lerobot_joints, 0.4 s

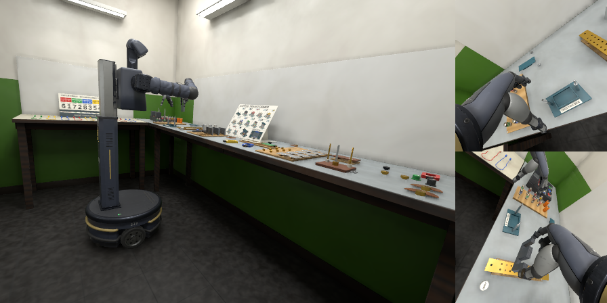R joints 84 7 -68 83 84 -74 -5, 507 134 1037, 0 -1 -100, 19 98 -1, 54, tips 14 -1 124, 15 93 126, 6 45 63, -10 43 56, -22 41 51. L joints 82 90 -68 124 73 -75 44, 455 396 1026, 0 0 -100, -99 -14 0, 96, tips 15 12 123, 21 -106 124, 4 -106 125, -13 -107 122, -28 -104 102. Torso joints 651. Base. Camera -322 -1669 1025, 60 78 -19, 80 -59 8
{"right_j1.pos": 84.2, "right_j2.pos": 6.7, "right_j3.pos": -67.6, "right_j4.pos": 82.9, "right_j5.pos": 84.4, "right_j6.pos": -74.1, "right_j7.pos": -5.3, "right_grip.pos": 57, "right_thumb_x.pos": 13.9, "right_thumb_y.pos": -0.9, "right_thumb_z.pos": 124.3, "right_index_x.pos": 15.3, "right_index_y.pos": 92.5, "right_index_z.pos": 125.9, "right_middle_x.pos": 6.5, "right_middle_y.pos": 44.6, "right_middle_z.pos": 62.6, "right_ring_x.pos": -9.9, "right_ring_y.pos": 42.8, "right_ring_z.pos": 55.7, "right_little_x.pos": -21.7, "right_little_y.pos": 41.4, "right_little_z.pos": 51.2, "left_j1.pos": 81.7, "left_j2.pos": 89.7, "left_j3.pos": -67.5, "left_j4.pos": 124.3, "left_j5.pos": 72.7, "left_j6.pos": -74.6, "left_j7.pos": 44.5, "left_grip.pos": 100, "left_thumb_x.pos": 15.1, "left_thumb_y.pos": 12.0, "left_thumb_z.pos": 123.1, "left_index_x.pos": 21.1, "left_index_y.pos": -105.7, "left_index_z.pos": 124.2, "left_middle_x.pos": 4.0, "left_middle_y.pos": -106.2, "left_middle_z.pos": 125.3, "left_ring_x.pos": -12.5, "left_ring_y.pos": -106.9, "left_ring_z.pos": 121.5, "left_little_x.pos": -28.1, "left_little_y.pos": -104.4, "left_little_z.pos": 102.2, "t1.pos": 651.4, "forward.pos": 0.0, "left.pos": 0.0, "turn_left.pos": 0.0}

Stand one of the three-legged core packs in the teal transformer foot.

{"right_j1.pos": 85.5, "right_j2.pos": 1.8, "right_j3.pos": -68.8, "right_j4.pos": 77.8, "right_j5.pos": 83.4, "right_j6.pos": -72.5, "right_j7.pos": -4.6, "right_grip.pos": 41, "right_thumb_x.pos": 14.1, "right_thumb_y.pos": 15.4, "right_thumb_z.pos": 124.7, "right_index_x.pos": 15.6, "right_index_y.pos": 76.5, "right_index_z.pos": 126.6, "right_middle_x.pos": 6.5, "right_middle_y.pos": 44.6, "right_middle_z.pos": 62.5, "right_ring_x.pos": -10.1, "right_ring_y.pos": 42.7, "right_ring_z.pos": 55.6, "right_little_x.pos": -21.2, "right_little_y.pos": 41.0, "right_little_z.pos": 51.6, "left_j1.pos": 81.8, "left_j2.pos": 89.7, "left_j3.pos": -67.4, "left_j4.pos": 124.3, "left_j5.pos": 72.9, "left_j6.pos": -74.7, "left_j7.pos": 44.5, "left_grip.pos": 100, "left_thumb_x.pos": 15.1, "left_thumb_y.pos": 12.0, "left_thumb_z.pos": 123.1, "left_index_x.pos": 21.1, "left_index_y.pos": -105.7, "left_index_z.pos": 124.2, "left_middle_x.pos": 4.0, "left_middle_y.pos": -106.2, "left_middle_z.pos": 125.3, "left_ring_x.pos": -12.5, "left_ring_y.pos": -106.9, "left_ring_z.pos": 121.5, "left_little_x.pos": -28.1, "left_little_y.pos": -104.4, "left_little_z.pos": 102.2, "t1.pos": 651.0, "forward.pos": 0.0, "left.pos": 0.0, "turn_left.pos": 0.0}
